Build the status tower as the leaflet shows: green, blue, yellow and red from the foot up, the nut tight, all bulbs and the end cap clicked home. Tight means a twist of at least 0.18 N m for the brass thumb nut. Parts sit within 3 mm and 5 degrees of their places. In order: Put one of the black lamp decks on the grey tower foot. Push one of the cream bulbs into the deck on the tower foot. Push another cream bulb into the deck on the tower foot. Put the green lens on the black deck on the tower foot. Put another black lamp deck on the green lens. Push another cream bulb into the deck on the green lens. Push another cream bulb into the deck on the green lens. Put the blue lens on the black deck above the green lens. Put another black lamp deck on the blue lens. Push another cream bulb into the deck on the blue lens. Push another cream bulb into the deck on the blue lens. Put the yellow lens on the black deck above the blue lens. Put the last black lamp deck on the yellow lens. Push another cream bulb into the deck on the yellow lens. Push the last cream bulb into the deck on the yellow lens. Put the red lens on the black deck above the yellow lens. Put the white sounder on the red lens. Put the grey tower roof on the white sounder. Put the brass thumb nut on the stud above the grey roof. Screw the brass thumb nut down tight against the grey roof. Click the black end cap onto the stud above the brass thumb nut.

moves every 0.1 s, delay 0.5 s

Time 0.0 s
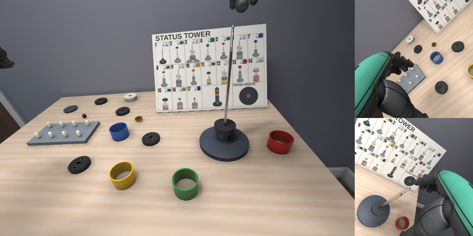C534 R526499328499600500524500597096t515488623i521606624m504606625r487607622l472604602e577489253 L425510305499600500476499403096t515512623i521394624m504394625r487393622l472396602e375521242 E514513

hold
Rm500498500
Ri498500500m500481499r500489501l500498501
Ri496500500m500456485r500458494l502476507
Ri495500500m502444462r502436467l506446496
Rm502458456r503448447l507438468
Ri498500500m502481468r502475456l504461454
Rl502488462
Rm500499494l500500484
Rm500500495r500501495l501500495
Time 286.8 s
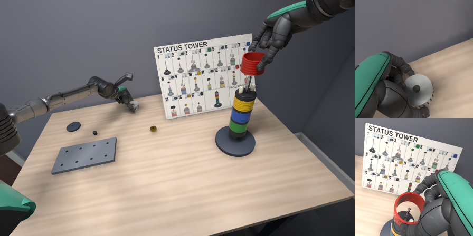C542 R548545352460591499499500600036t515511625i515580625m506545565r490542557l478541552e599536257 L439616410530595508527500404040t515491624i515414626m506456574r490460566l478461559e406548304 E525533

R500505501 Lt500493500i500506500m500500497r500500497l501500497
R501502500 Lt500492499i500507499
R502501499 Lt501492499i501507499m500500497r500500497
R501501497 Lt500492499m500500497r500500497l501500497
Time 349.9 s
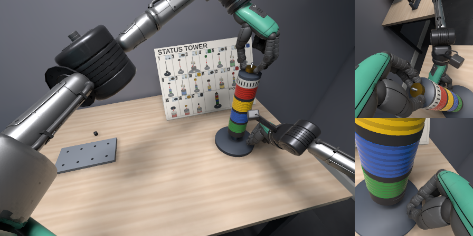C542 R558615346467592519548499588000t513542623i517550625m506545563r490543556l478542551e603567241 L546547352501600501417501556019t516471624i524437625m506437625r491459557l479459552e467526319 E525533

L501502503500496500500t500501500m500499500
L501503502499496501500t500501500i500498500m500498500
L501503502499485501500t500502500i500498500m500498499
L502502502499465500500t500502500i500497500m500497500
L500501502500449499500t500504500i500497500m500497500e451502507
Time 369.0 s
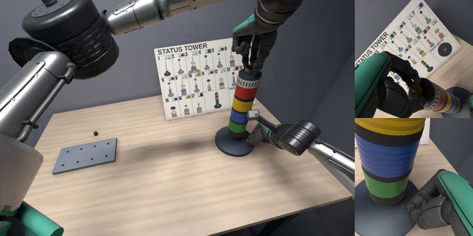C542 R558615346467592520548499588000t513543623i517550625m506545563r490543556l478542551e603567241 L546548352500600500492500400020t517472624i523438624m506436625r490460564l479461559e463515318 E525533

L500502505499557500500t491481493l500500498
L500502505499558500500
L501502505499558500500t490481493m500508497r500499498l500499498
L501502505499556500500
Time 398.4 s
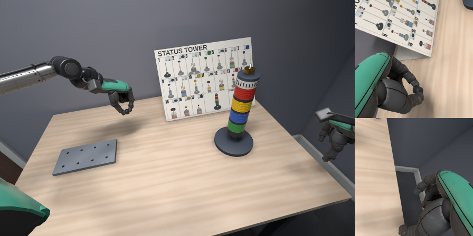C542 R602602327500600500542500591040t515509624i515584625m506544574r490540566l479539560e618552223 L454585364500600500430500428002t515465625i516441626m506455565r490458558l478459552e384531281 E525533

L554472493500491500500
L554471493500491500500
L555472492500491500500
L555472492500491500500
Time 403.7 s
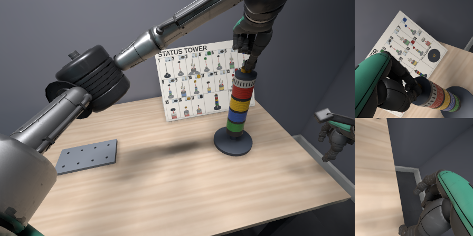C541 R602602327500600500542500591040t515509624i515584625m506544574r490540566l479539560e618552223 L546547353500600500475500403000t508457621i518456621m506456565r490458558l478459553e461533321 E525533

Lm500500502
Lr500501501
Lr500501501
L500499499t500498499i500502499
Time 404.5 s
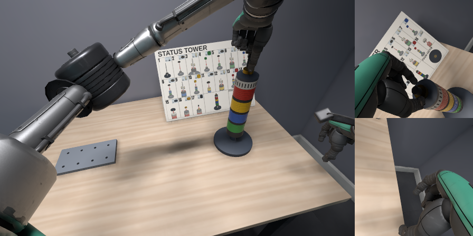C542 R602602327500600500542500591040t515509624i515584625m506544574r490540566l479539560e618552223 L545545354500600500475500403013t515473625i515433626m507456574r490459565l479461559e462532320 E525533

Lt500496500i500504500
Lt500495500i501506500
Lt500495500
Lt500495498i501506498
Lt501485494i502515494m501500497r500500498l501500498
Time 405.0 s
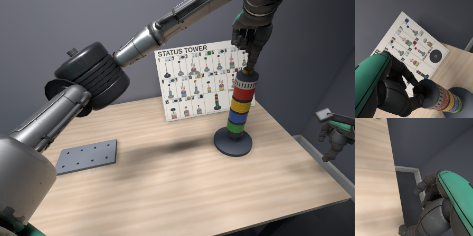C542 R602602327500600500542500591040t515509624i515584625m506544574r490540566l479539560e618552223 L545544354500600500475500403007t515469624i515436625m506456574r490460566l479461559e462532320 E525533

Lt503475489i504524489r500500497
Lt503474489i504524489l501500497
Lt504474489i505524489m500500497r500500497l501500497
L499502499m500500497r500500497
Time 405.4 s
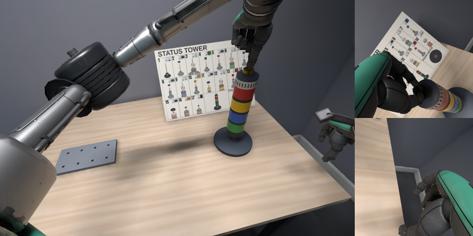C542 R602602327500600500542500591040t515509624i515584625m506544574r490540566l479539560e618552223 L545544354500600500475500403003t515466625i516440626m506456574r490460566l478461560e462532320 E525533

L499503499m500500497l501500498
L500504500m500500497r500500497l500500498e497499501
L500504500
L500505500m500500497r500499497l500500498
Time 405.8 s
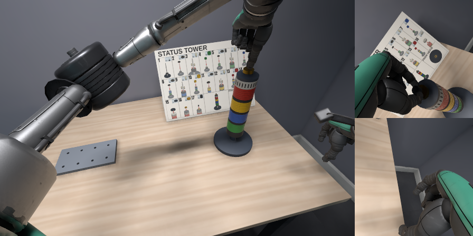C542 R602602327500600500542500591040t515509624i515584625m506544574r490540566l479539560e618552223 L545544354500600500475500403000t515464624i516441625m507456572r490460563l479461558e462532320 E525533

L500507500
L499508500m500500497r500499498l500499498
L499508500
hold
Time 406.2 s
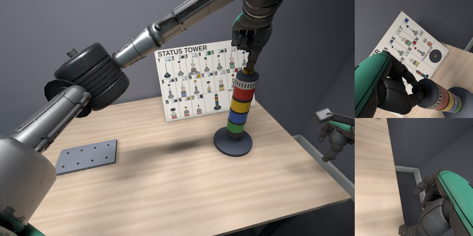C542 R602602327500600500541500591040t515509624i515584625m506544574r490540566l479539560e618552223 L545545353500600500475500403000t515464624i516441625m507456568r490460560l479461555e461532320 E525533

Lt503476490m500499498r499499499l500499499
hold
hold
L500505500t501488496i502513495m500501500
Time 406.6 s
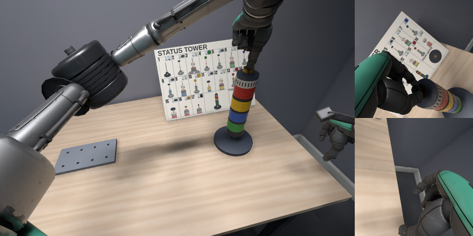C542 R602601327500600500542500591040t515509624i515584625m506544574r490540566l479539560e618552223 L545545353500600501475501403000t515463623i516441625m507456565r490459558l479461553e461532320 E525533

L500503501t501500500i500501500m500501501r501501500l500501500
L500502501t500501500i500499500
L499500500t500501500i500499500
L499498500t500501500i500498500
L499494500t500502500i499498500
L499490500t500508500i499494500m500500503r499500503l501500503
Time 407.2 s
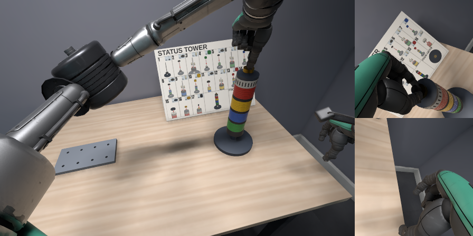C542 R602601327500600500541500591040t515509624i515584625m506544574r490540566l479539560e618552223 L545545353500600501475501403001t515464623i516440625m507455563r490458556l478459551e461532320 E525533

L498485501t500509500m500501504r500501504l501501503
L493480503500501500500t500506500m500502505r500500507l501501506
L485476506i500499500m499500506r500500505
L473479511500502500500t500506501i500494500m499500505r500501503
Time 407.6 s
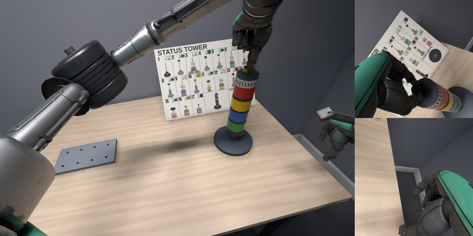C542 R602601327500600500541500591040t515509624i515584625m506544574r490540566l479539560e618552223 L545545353500600500475500403004t515466624i516438625m507456563r491459556l478460551e461531320 E525533

L463486516500503500500t500511501i500489500m500499504r500500502l500500502
L455493520500505500500t500516500i500485500r500500502
L451496522500505500500m500500502l500500502e459504500
L450497523499505500500e459503498
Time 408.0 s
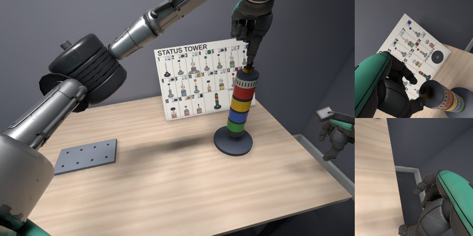C542 R602601327500600500541500591040t515509624i515584625m506544574r490540566l479539560e618552223 L543539354500600500475500403014t515474624i515433625m507457568r491460562l479461556e461529320 E525533

L450497522500504500500e461503496
L450498522500504500500i500499500e465505495
L451497522500505500500e466504493
L452497522499505500500e470503492
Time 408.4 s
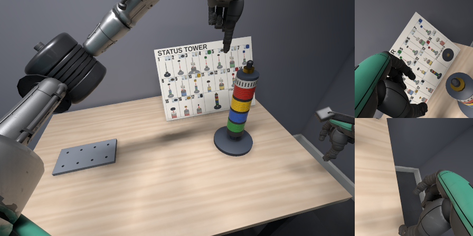C542 R602601327500600500541500591040t515509624i515584625m506544574r490540566l479539560e618552223 L528534361500600500470500405033t515486625i515420626m507456573r491460565l479461559e451528321 E525533

L456498520500504500500e474502492
L466498515
L477499510500502500500
L489499505
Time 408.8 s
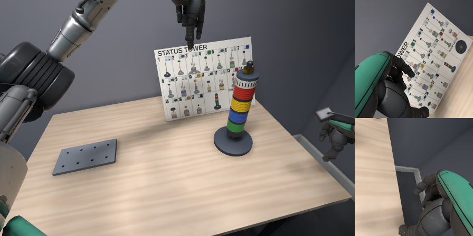C542 R602601327500600500541500591040t515509624i515584625m506544574r490540566l479539560e618552223 L508533370500600500464500407039t515491624i515416626m506457574r491460565l479461560e435531320 E525533

L496499502
L500500500
hold
hold
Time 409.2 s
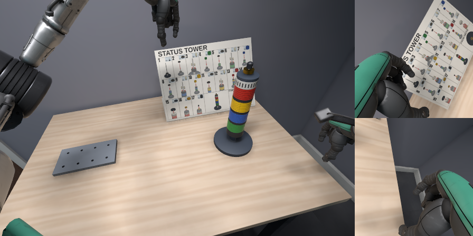C542 R602602327500600500542500591040t515509624i515584625m506544574r490540566l479539560e619552223 L493532377500600500459500409040t515491624i515416626m506457574r491460565l479461560e425532317 E525533

hold
hold
hold
hold
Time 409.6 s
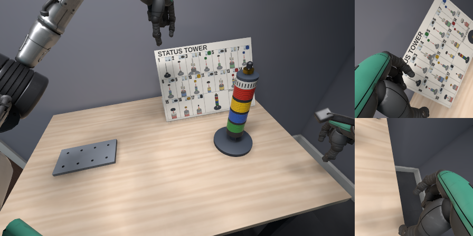C542 R602602327500600500542500591040t515509624i515584625m506544574r490540566l479539560e618552223 L491532378500600500458500409040t515491624i515416626m506457574r491460565l479461560e423532316 E525533

hold
hold
hold
hold
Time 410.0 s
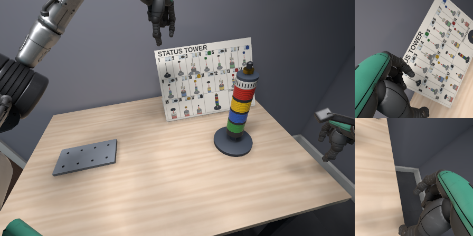C542 R602602327500600500542500591040t515509624i515584625m506544574r490540566l479539560e618552223 L491532378500600500459500409040t515491624i515416626m506457574r491460565l479461560e423532316 E525533

hold
hold
hold
hold
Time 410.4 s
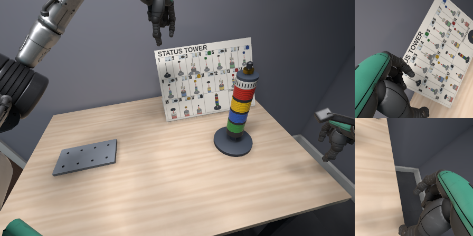C542 R602602327500600500542500591040t515509624i515584625m506544574r490540566l479539560e618552223 L491532378500600500459500409040t515491624i515416626m506457574r491460565l479461560e423532316 E525533

done
